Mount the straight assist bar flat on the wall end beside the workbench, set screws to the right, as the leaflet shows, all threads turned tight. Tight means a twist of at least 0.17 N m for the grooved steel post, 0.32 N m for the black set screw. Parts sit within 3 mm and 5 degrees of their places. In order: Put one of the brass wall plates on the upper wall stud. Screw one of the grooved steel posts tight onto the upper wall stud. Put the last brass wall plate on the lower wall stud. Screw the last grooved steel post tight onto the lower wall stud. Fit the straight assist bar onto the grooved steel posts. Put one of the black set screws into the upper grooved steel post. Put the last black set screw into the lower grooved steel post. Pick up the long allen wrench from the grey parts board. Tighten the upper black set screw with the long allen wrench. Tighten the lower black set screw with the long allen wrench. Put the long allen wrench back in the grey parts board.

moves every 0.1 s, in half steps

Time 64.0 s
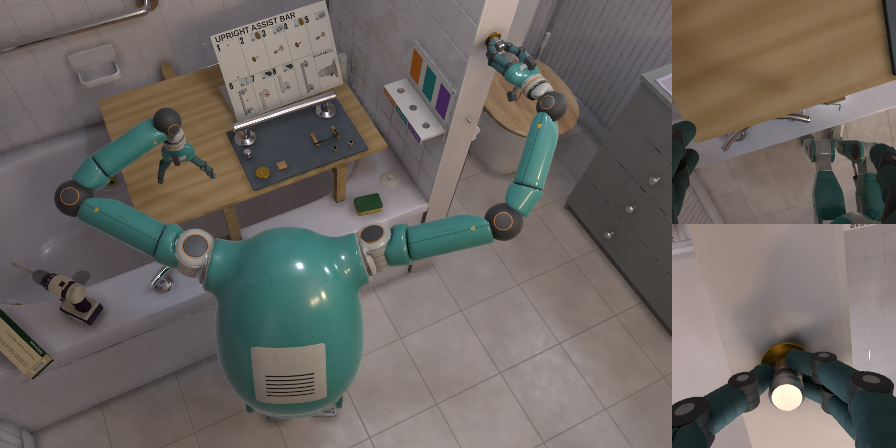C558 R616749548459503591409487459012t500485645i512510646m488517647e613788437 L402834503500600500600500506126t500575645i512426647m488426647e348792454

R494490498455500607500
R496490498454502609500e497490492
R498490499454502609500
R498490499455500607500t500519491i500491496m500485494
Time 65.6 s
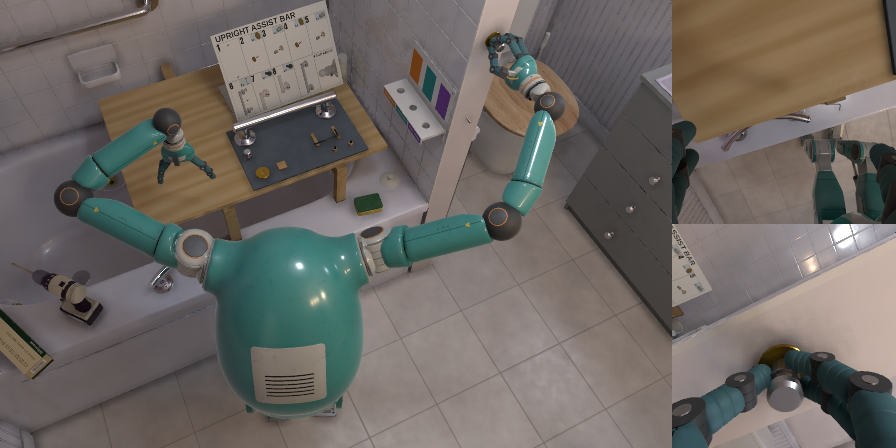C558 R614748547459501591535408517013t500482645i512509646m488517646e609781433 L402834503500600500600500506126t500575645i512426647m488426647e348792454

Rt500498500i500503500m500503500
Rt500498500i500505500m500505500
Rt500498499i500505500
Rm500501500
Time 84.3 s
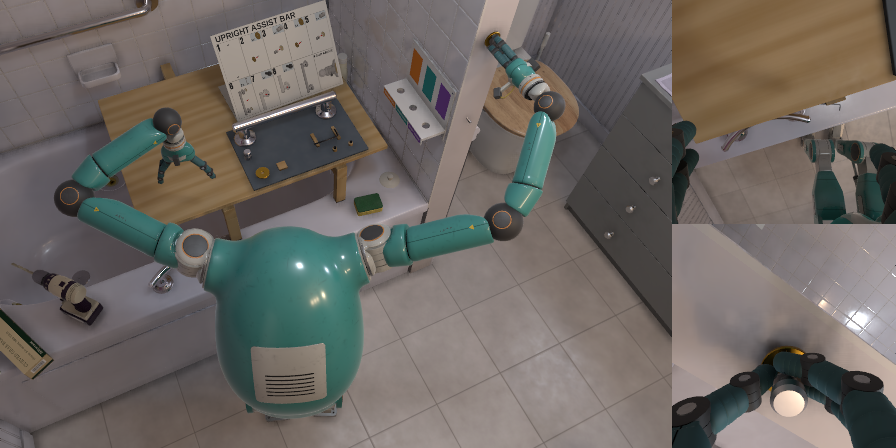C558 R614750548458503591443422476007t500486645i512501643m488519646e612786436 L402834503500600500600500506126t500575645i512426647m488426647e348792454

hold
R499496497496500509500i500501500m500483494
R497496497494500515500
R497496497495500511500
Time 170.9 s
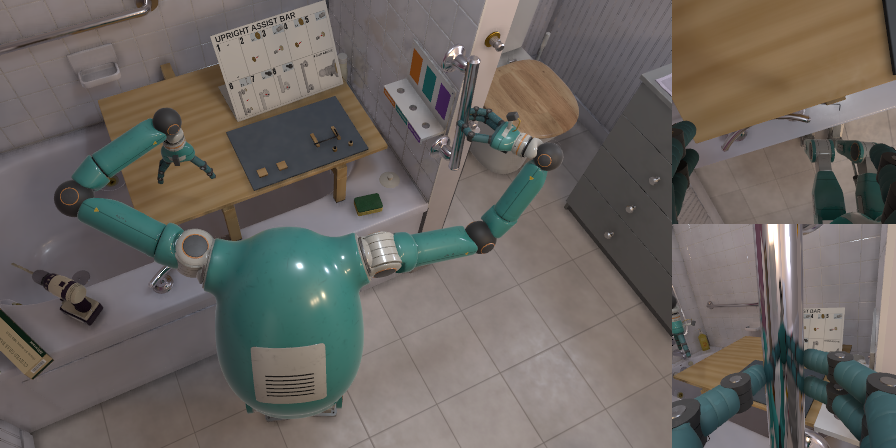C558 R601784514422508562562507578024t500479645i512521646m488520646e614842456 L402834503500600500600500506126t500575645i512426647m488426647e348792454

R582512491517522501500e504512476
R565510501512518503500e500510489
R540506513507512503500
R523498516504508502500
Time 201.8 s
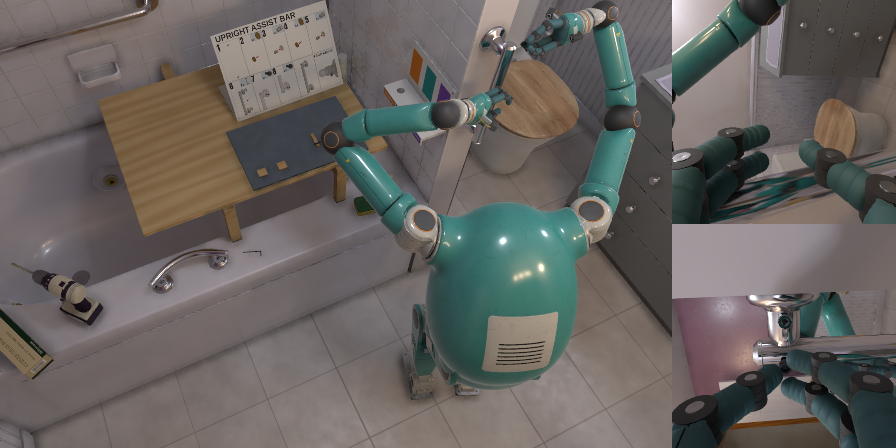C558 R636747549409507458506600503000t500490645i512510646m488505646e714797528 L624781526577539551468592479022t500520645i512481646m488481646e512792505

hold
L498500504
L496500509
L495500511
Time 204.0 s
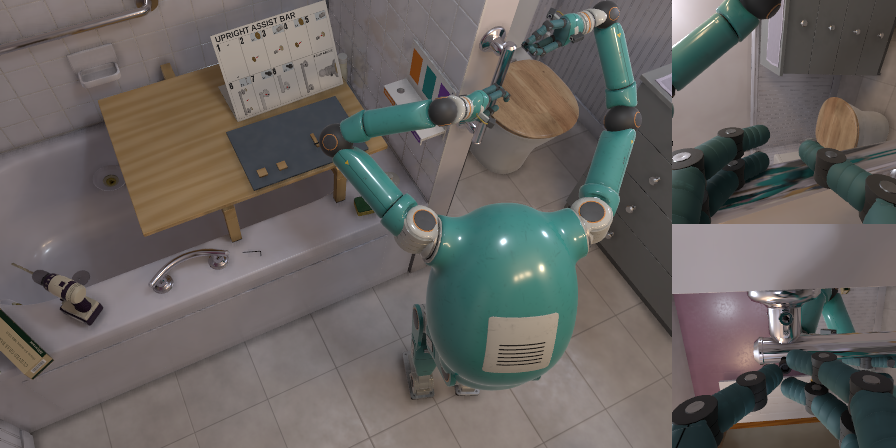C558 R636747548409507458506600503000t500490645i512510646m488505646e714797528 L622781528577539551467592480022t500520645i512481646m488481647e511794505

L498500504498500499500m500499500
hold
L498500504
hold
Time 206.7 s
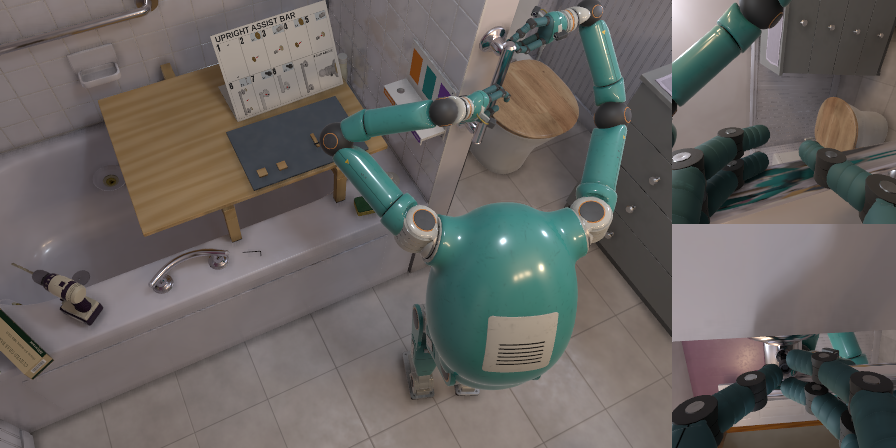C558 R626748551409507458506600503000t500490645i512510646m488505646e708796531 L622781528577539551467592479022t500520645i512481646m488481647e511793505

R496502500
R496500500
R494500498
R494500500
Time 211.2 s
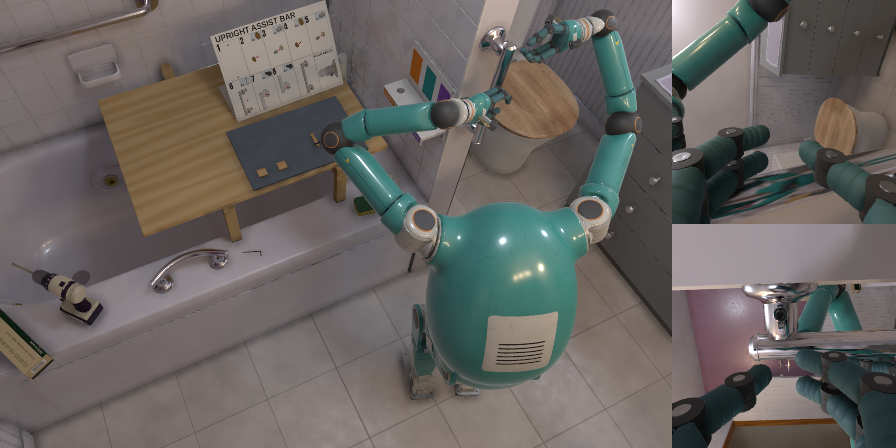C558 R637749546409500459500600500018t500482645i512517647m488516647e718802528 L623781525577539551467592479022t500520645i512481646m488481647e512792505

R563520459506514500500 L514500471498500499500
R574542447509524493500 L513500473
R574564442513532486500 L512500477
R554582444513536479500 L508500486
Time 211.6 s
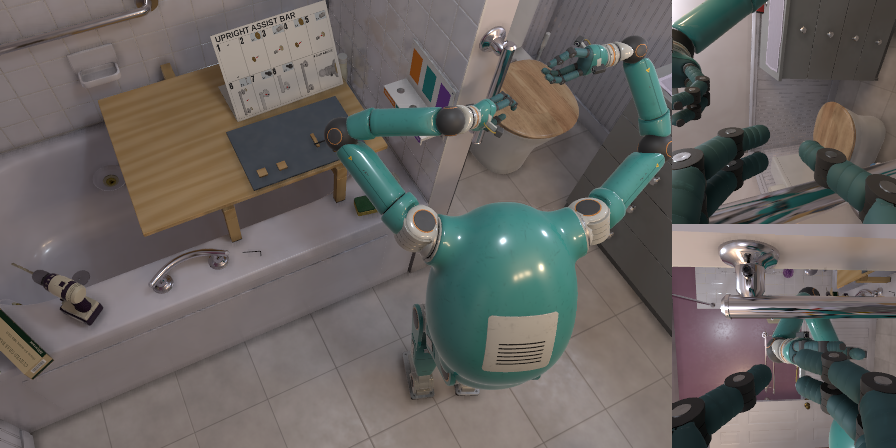C558 R652760535403509478508599508018t500482645i512517647m488516647e740808513 L626781520577539551468592478022t500520645i512481646m488481646e515790506

R530588450513536475500e597482361 L502500494
R509582463511530474500e566460374
R500572474508524475500e540456395
R497562486505520478500e522464422
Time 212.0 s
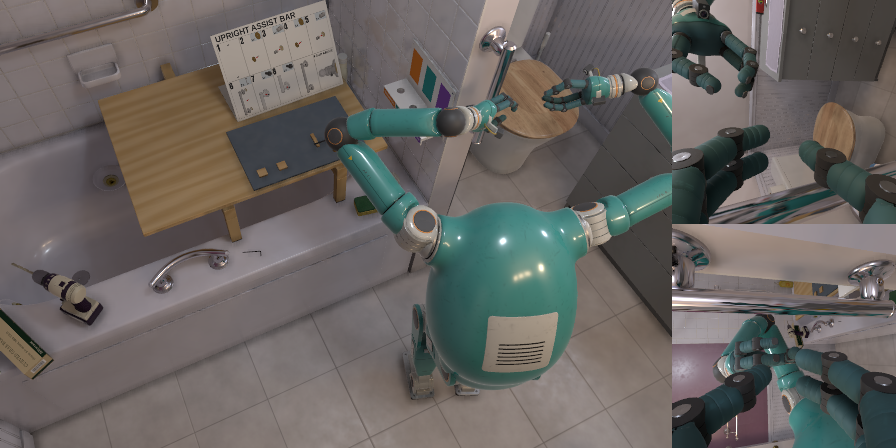C558 R654777528404527501527596511018t500482645i512517647m488516647e756802486 L626781520577539551468592478022t500520645i512481646m488481646e515789506

R498556495501516481500e512486455
R504572500497518481500e511540494
R514592504493522482500e514572504
R527594507489526485500
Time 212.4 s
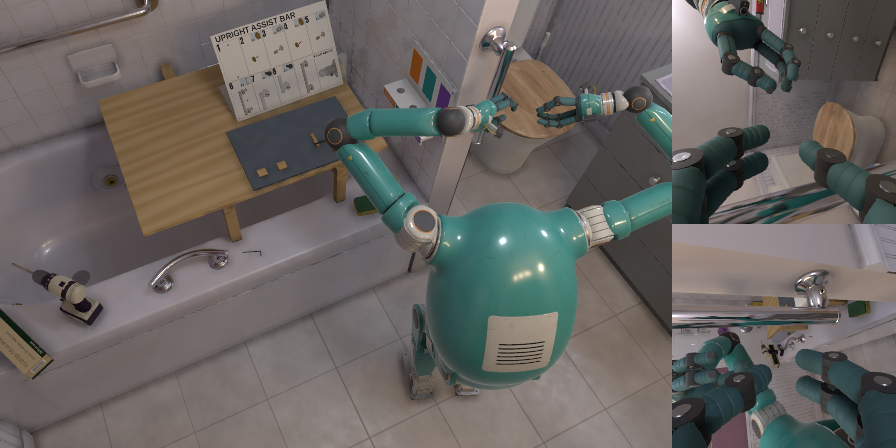C558 R656791528409539512540592505018t500482645i512517647m488517647e758808481 L626781520577539551468592478022t500520645i512481646m488481646e515789506

R533586503487526490500
R534572501487524495500
R530560500488520497500
R522544499492516499500
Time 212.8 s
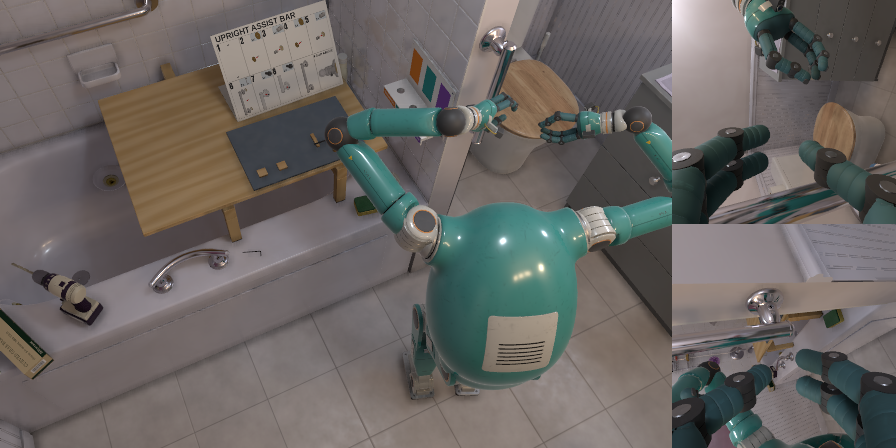C558 R664809529414545525543589488018t500482645i512517647m488517647e761825477 L626781520577539551468592478022t500520645i512481646m488481646e515789506

R516528498494510500500
R510514498496506498500
R503506499498502499500
hold
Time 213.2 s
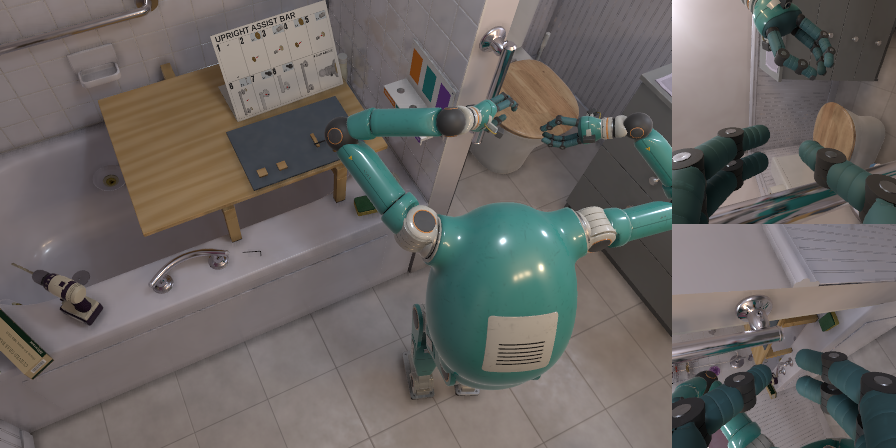C558 R665812528415546527543589484018t500482645i512517647m488517647e761829475 L626781520577539551468592478022t500520645i512481646m488481646e515789506

hold
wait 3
R498498499
hold
hold
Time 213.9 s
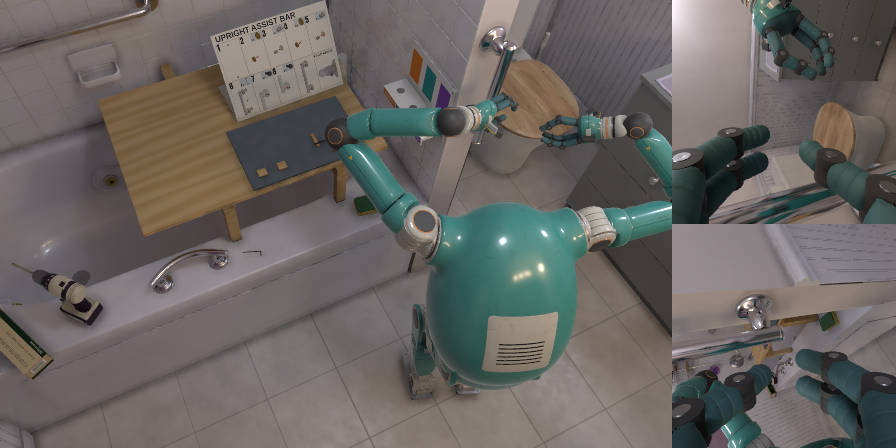C558 R665811528415546527543589484018t500482645i512517647m488517647e761829475 L626781520577539551468592478022t500520645i512481646m488481646e515789506

hold
B500501500
B499504500
B497508500
B495513500
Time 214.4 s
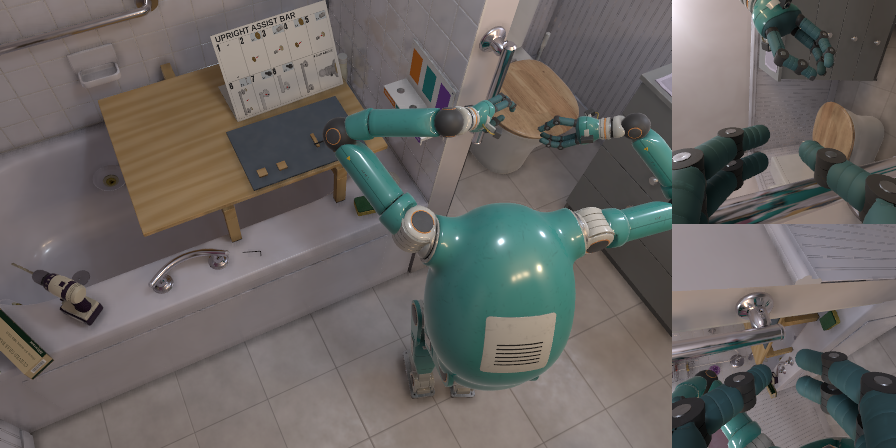C558 R663812527415546527543589484018t500482645i512517647m488517647e760829475 L624781519577539551468592478022t500520645i512481646m488481646e513789506

B493518500
B491522500
R498500499 B490526500
B489530500
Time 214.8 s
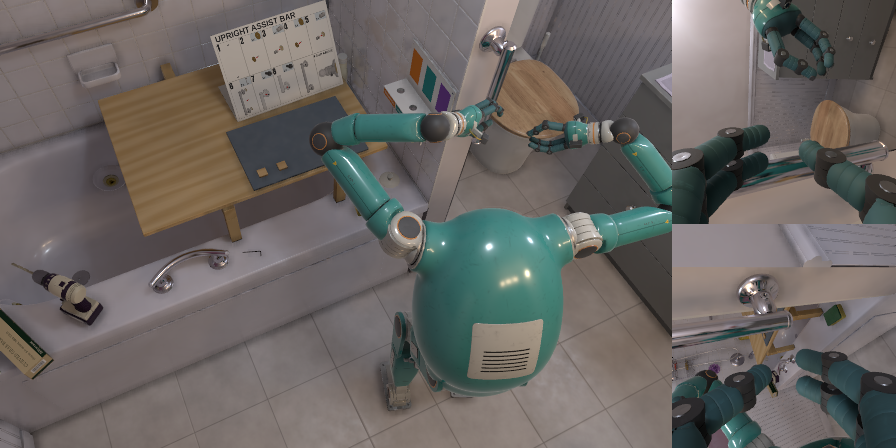C558 R653812523415546527543589484018t500482645i512517647m488517647e751829470 L614781514577539551468592478022t500520645i512481646m488481646e504789502

B488532500
B487534501
B486536501
B485537500
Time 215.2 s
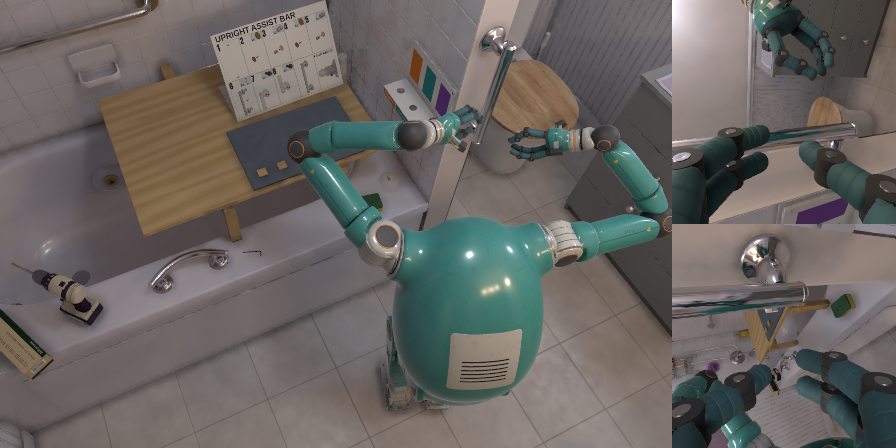C558 R638812516415546527543589484018t500482645i512517647m488517647e736829464 L599781507577539551468592478022t500520645i512481646m488481646e490789495

B486537500
B486537500
B486536500
B487534500
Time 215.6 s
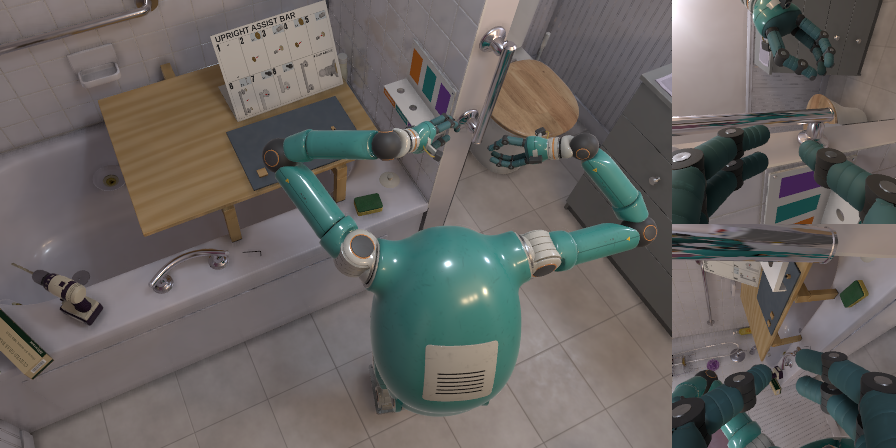C558 R623811508415546527543589484018t500482645i512517647m488517647e721829456 L584781500577539551468592478022t500520645i512481646m488481646e474789487

B488531500
B489528500
B491525501
B492521501
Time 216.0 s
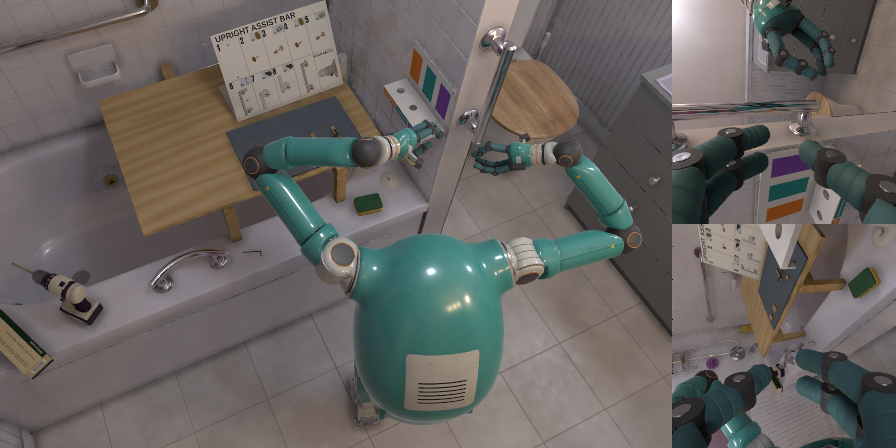C558 R611811503415546527543589484018t500482645i512517647m488517647e709829451 L572781495577539551468592478022t500520645i512481646m488481646e462789482

B494517500
B495512500
B497508500
hold
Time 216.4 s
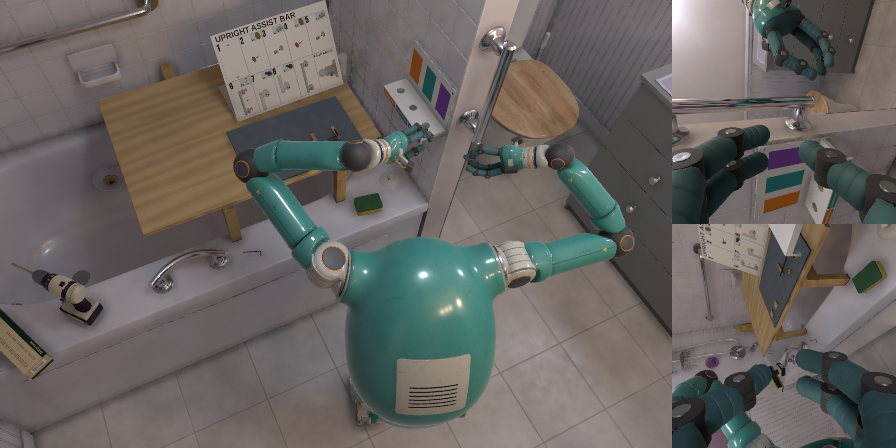C558 R606811501415546527543589484018t500482645i512517647m488517647e703829448 L567781492577539551468592478022t500520645i512481646m488481646e456789479

B500503500
B501506500
B502511500
B502515500
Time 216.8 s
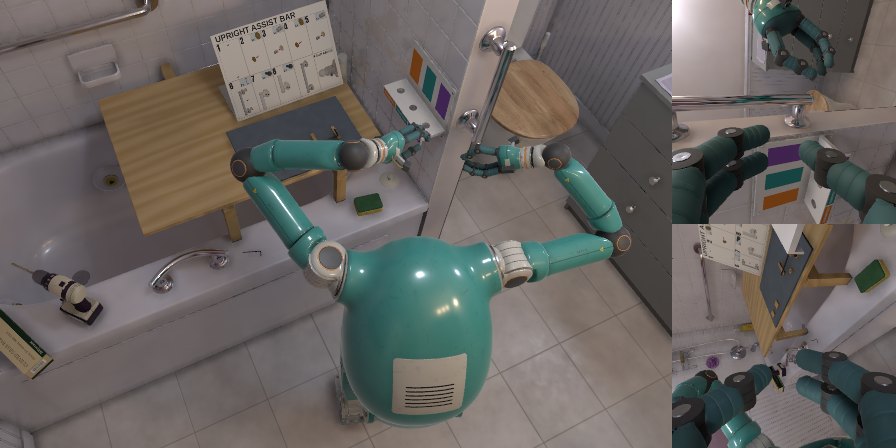C558 R603811501415546527543589484018t500482645i512517647m488517647e700829449 L565781493577539551468592478022t500520645i512481646m488481646e454789479

B503519499
B503523499
B504527500
B504530500
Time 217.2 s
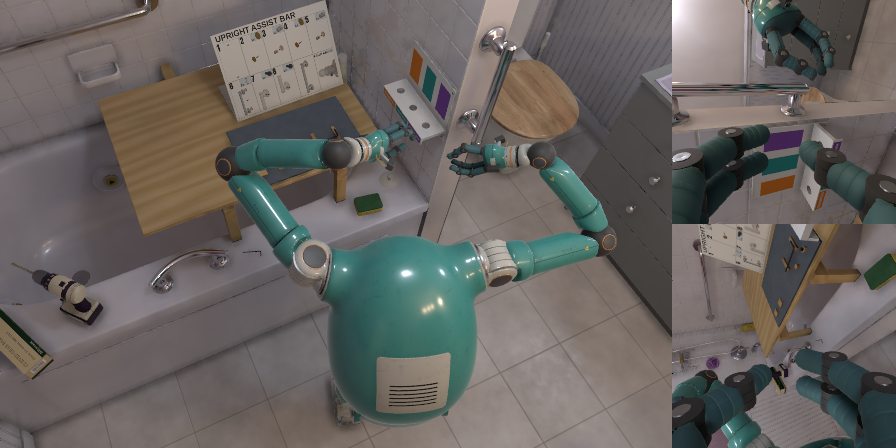C558 R593811502415546527543589484018t500482645i512517647m488517647e691829449 L554781494577539551468592478022t500520645i512481646m488481646e444789480

B505532500
B505534499
B505536499
B505537499
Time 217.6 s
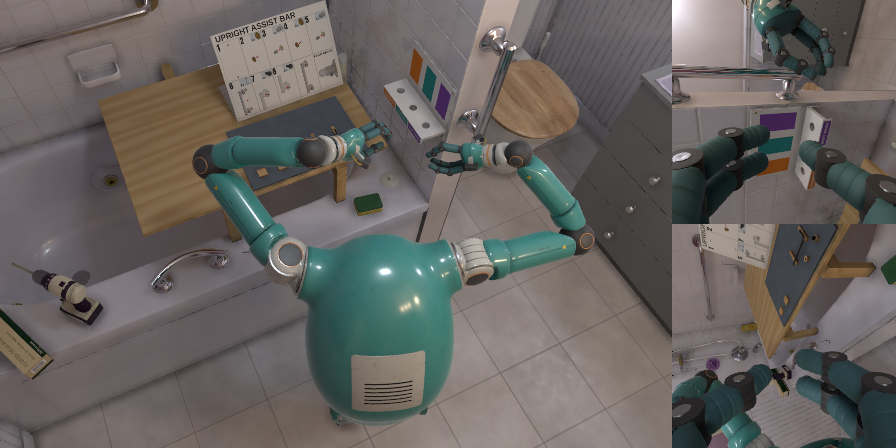C558 R578812503415546527543589484018t500482645i512517647m488517647e676829450 L539781495577539551468592478022t500520645i512481646m488481646e430789481

B505538500
B506538500
B506537500
B505536499
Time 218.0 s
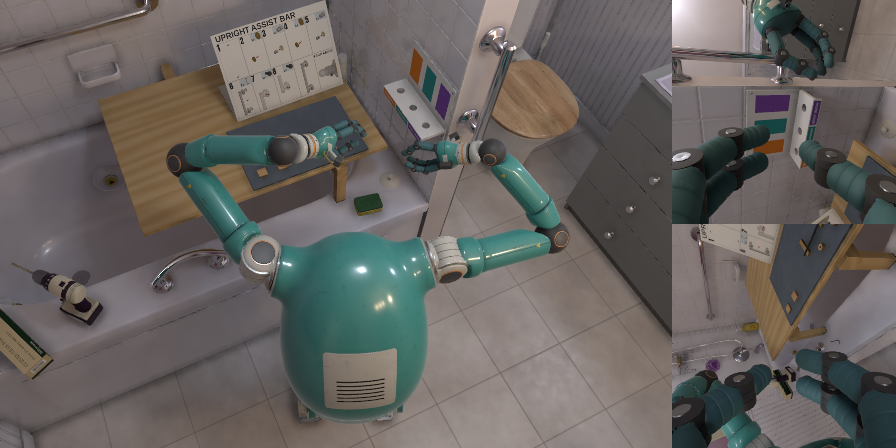C558 R561812504415546527543589484018t500482645i512517647m488517647e659829451 L522781496577539551468592478022t500520645i512481646m488481646e413789483

B505535499
B505534500
B505532500
B504529500
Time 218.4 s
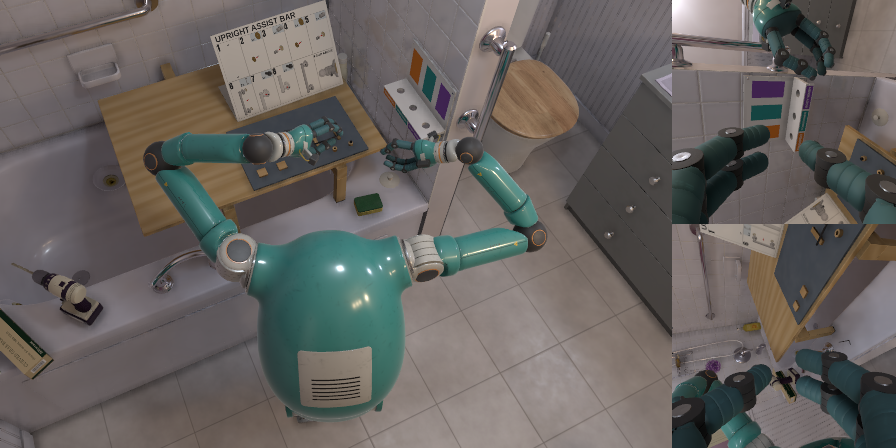C558 R547811505415546527543589484018t500482645i512517647m488517647e645829452 L508781497577539551468592478022t500520645i512481646m488481646e398789484

B503525499
B503522499
L503500499 B503518500
B502514500
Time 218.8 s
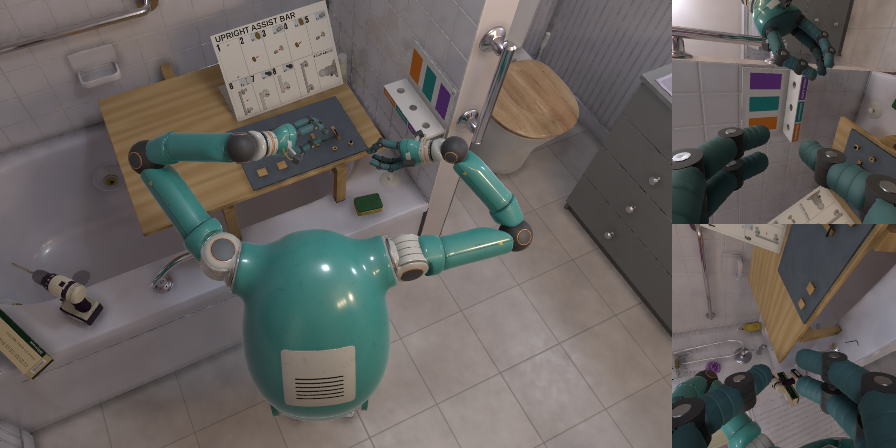C558 R538811506415546528543589484018t500482645i512517647m488517647e635829452 L499781498577539551468592478022t500520645i512481646m488481646e389789485

B501510500
B501506500
hold
hold
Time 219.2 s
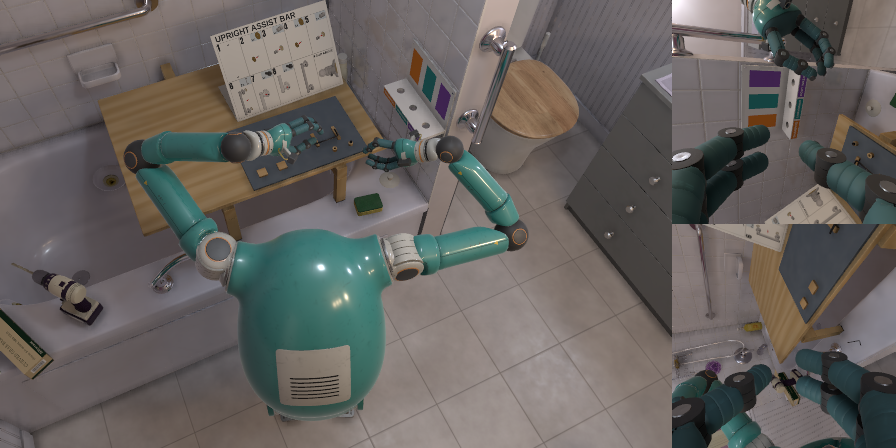C558 R536811506415546528543589484018t500482645i512517647m488517647e632829453 L497781498577539550468592478022t500520645i512481646m488481646e386789485

hold
hold
hold
hold
hold
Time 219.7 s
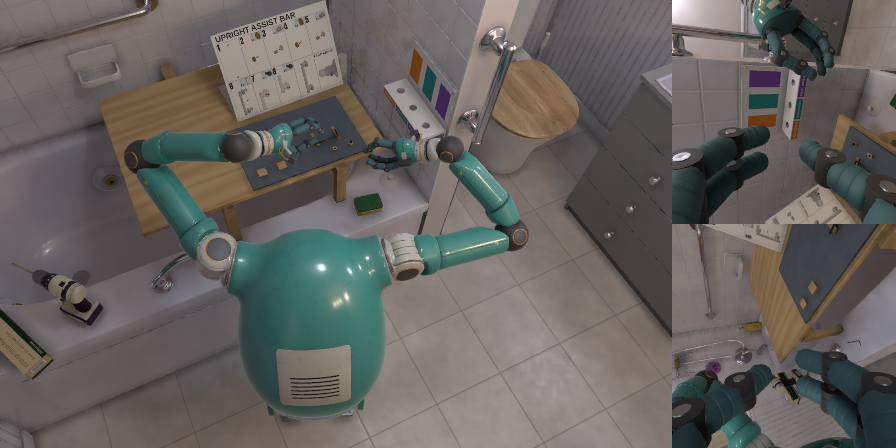C558 R536811506415546528543589484018t500482645i512517647m488517647e632829453 L497781498577539550468592478022t500520645i512481646m488481646e386789485

R502506510509494499500t500499500i500501500m500502500
R501512522519488497500
R488518534524480495500m500501500
R471522538527474492500
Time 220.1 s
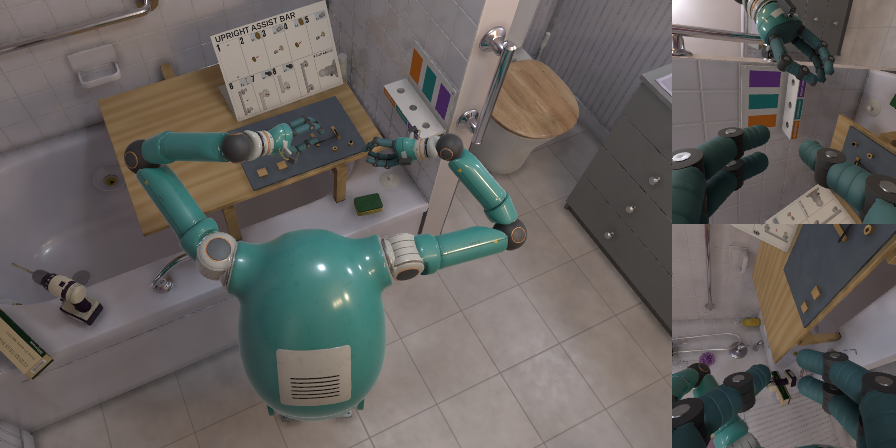C558 R535814510414544525545589498019t500481645i512518647m488518647e631830455 L497781498577539550468592478022t500520645i512481646m488481646e386789485

R456520533527472487500
R447516528525472487500
R446512521522476488500e480460552
R447512517519478486500
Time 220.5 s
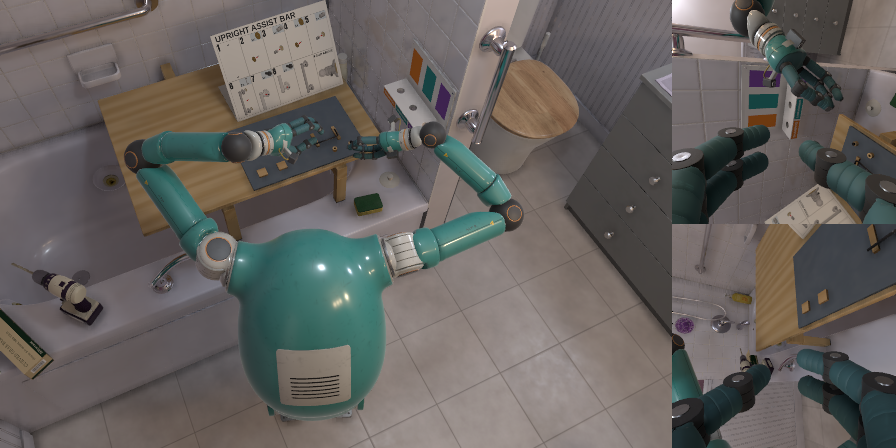C558 R524818516414548516551583524020t500481645i512518647m488518647e628821466 L497781498577539551468592478022t500520645i512481646m488481646e386789485

R444512514520478484500
R438512513521478481500
R425514514524476473500e426508608
R414522518528472464500e405500618
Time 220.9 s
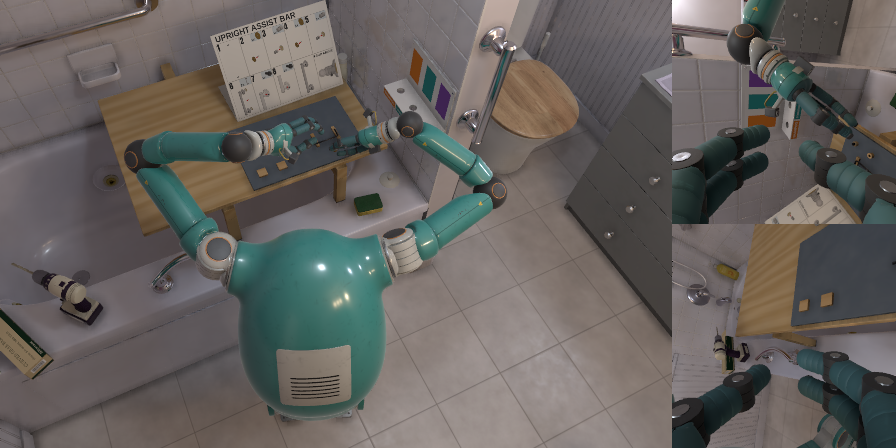C558 R511821519420559509556569546020t500481645i512518647m488518647e616821484 L497781498577539551468592478022t500520645i512481646m488481646e386789485

R409540531532470449500e380482621
R412560543534472434500
R434580559525478424500
R469592574512486420500
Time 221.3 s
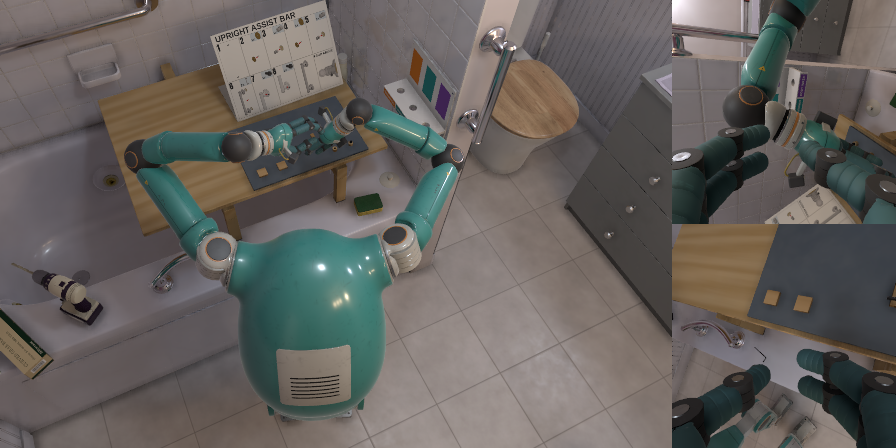C558 R494834528452587510566527570020t500481645i512518647m488518647e587815508 L497781498577539551468592478022t500520645i512481646m488481646e386789485

R517584583496500431500
R556570589488516447500
R586552590488526462500
R597538584491532475500
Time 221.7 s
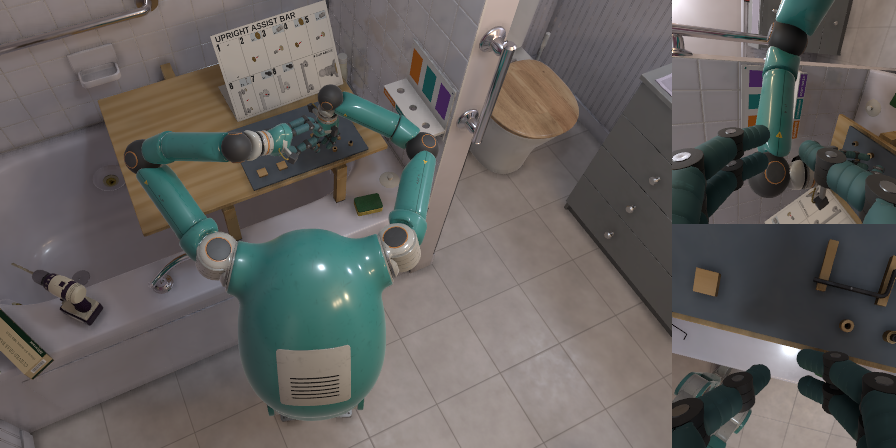C558 R504850546493600506576502565020t500481645i512518647m488518647e573812513 L497781498577539551468592478022t500520645i512481646m488481646e386789485

R599530574494532482500e523490492
R592526565496530488500
R580524551501524492500
R563528537502518494500
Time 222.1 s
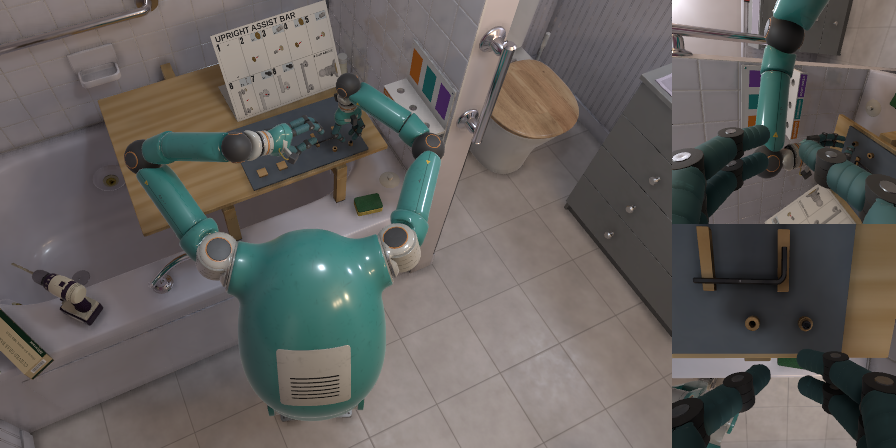C558 R524856560505600503588495547020t500481645i512518647m488518647e578811512 L497781498577539550468592478022t500520645i512481646m488481646e386789485

R540530523502512496500
R519528512501506498500
R507516503
R502506501
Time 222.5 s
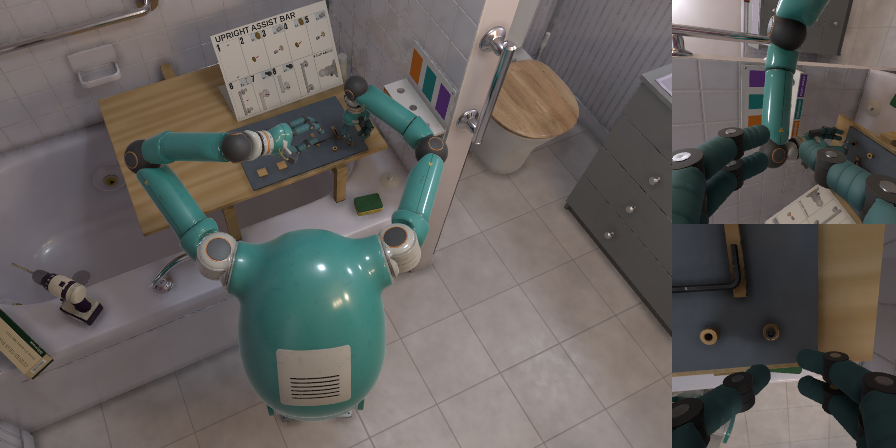C558 R530862564507600503591493542020t500481645i512518647m488518647e580813511 L497781498577539550468592478022t500520645i512481646m488481646e386789485

hold
hold
R491512507m500499500
R482522512t500504499i500497499m500497499
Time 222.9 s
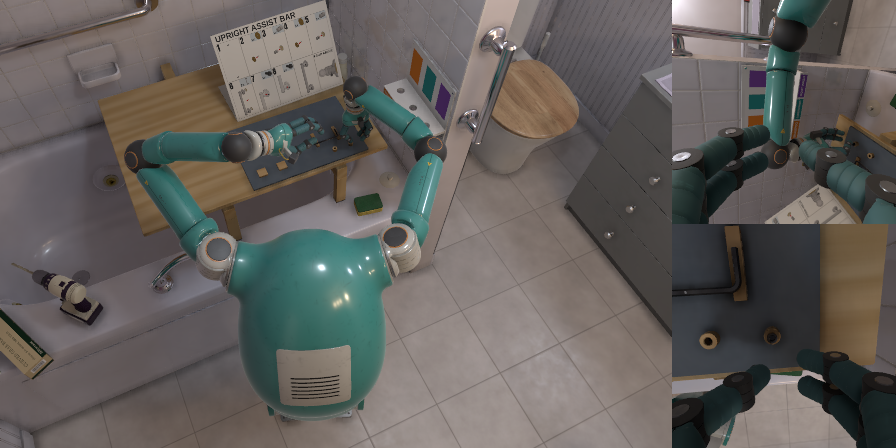C558 R529864565507600503591493542019t500481645i512518647m488518647e579814511 L497781498577539550468592478022t500520645i512481646m488481646e386789485

R479528513t500500501i500499500m500499500
R485524511t500501500
R492522508
R497520503
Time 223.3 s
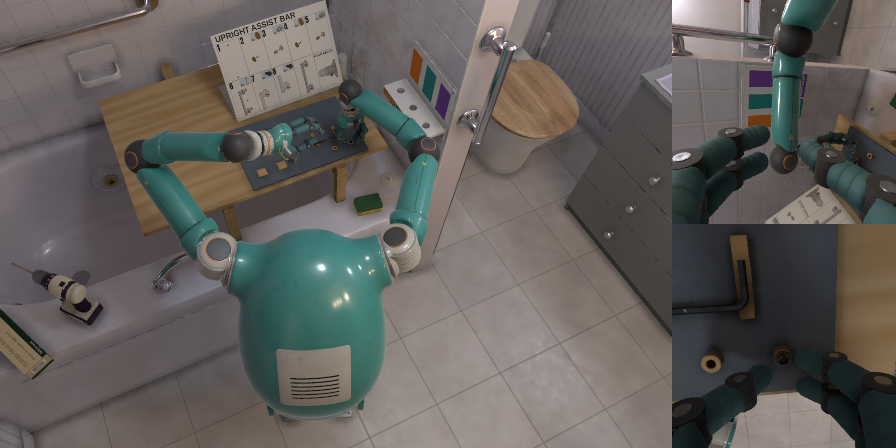C558 R526869567507600503591493542017t500482645i512517647m488517647e575816513 L497781498577539550468592478022t500520645i512481646m488481646e386789485

R498514499
Rt500499500
hold
hold
R502506501
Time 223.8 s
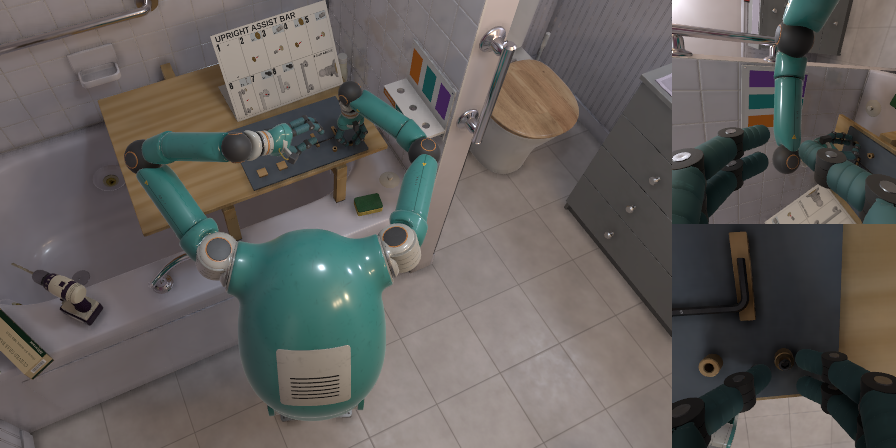C558 R526870566507600503591493542018t500482645i512517647m488517647e575817513 L497781498577539550468592478022t500520645i512481646m488481646e386789485

R501512503
hold
hold
hold
Rt500505500i500495500m500495500
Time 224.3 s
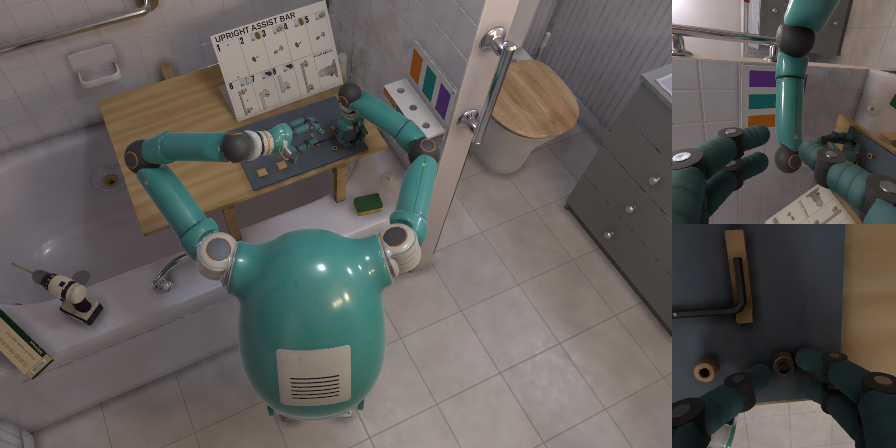C558 R526871567507600503591493542018t500482645i512517647m488517647e575818513 L497781498577539550468592478022t500520645i512481646m488481646e386789485

hold
Ri500495500m500495500
Rt500505500i500495500m500495500
Rt500505500i500495500m500495500
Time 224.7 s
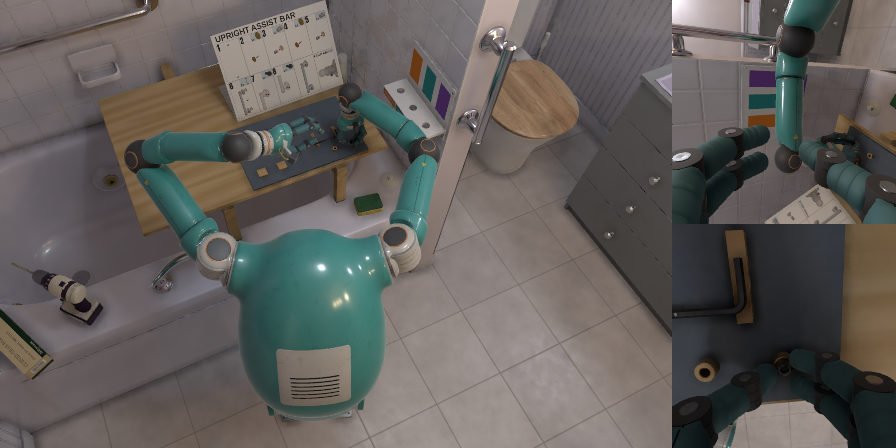C558 R526871567507600503591493542008t500487646i512512647m488511647e575818513 L497781498577539550468592478022t500520645i512481646m488481646e386789485

Rt500499500i500499500m500495500
Rt500499500m500495500
Rt500503499i500497499m500499500
Rt500507497i500494498m500498498
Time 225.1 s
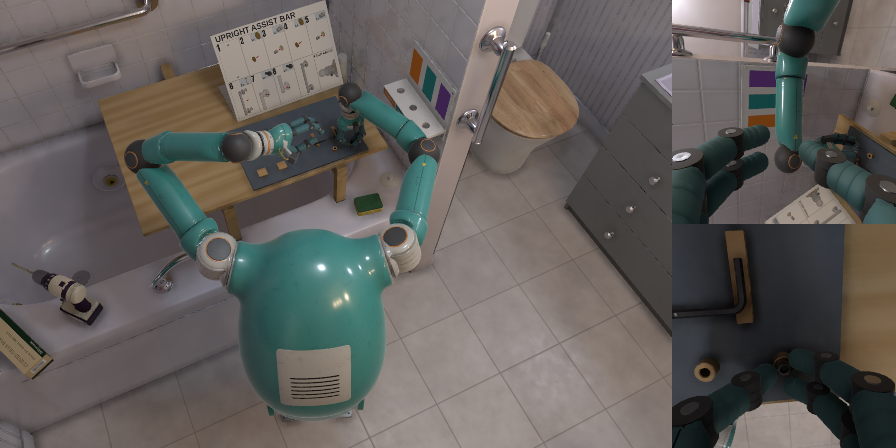C558 R526871567507600503591493542005t500487646i512512647m488507647e575818513 L497781498577539550468592478022t500520645i512481646m488481646e386789485

hold
Rt500506498m500499499
hold
hold
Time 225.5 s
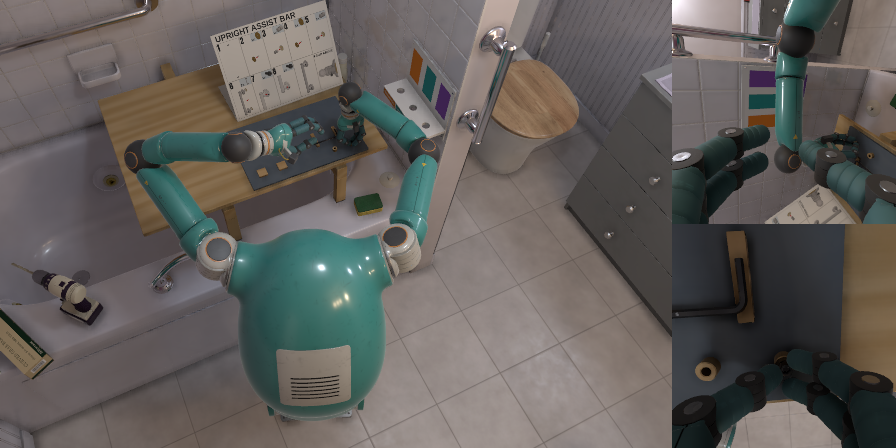C558 R526871567506600503591493542001t500490645i512510647m488506645e575818513 L497781498577539550468592478022t500520645i512481646m488481646e386789485

Rt500502499i500495498
hold
hold
hold
hold
